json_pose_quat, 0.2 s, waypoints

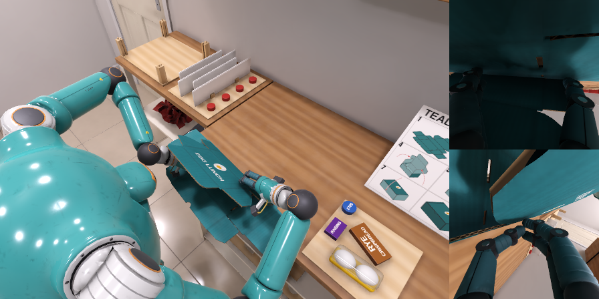R 427 -138 941, 9 83 -55, -29 55 78, 0, tips 0 -7 143, 12 5 147, -12 3 146. L 427 34 879, 75 -35 -56, 39 92 -6, 126, tips 0 75 145, 12 -75 147, -12 -74 147. Base. Camera 74 -447 1646, 42 49 -76, 72 -69 -4
{"right": {"position": [0.427, -0.138, 0.941], "rotation": [0.109, -0.110, 0.873, 0.462], "gripper": 0.000, "thumb": [0.000, -0.007, 0.143], "index": [0.012, 0.005, 0.147], "middle": [-0.012, 0.003, 0.146]}, "left": {"position": [0.427, 0.034, 0.879], "rotation": [0.457, 0.162, 0.867, -0.117], "gripper": 0.126, "thumb": [0.000, 0.075, 0.145], "index": [0.012, -0.075, 0.147], "middle": [-0.012, -0.074, 0.147]}, "base": [0.000, 0.000, 0.000]}

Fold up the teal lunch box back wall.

{"right": {"position": [0.428, -0.139, 0.941], "rotation": [0.107, -0.109, 0.873, 0.463], "thumb": [0.000, 0.002, 0.139], "index": [0.012, -0.005, 0.142], "middle": [-0.012, -0.004, 0.142]}, "left": {"position": [0.427, 0.034, 0.876], "rotation": [0.452, 0.158, 0.870, -0.120], "gripper": 0.118, "thumb": [0.000, 0.074, 0.146], "index": [0.012, -0.072, 0.148], "middle": [-0.012, -0.073, 0.147]}}
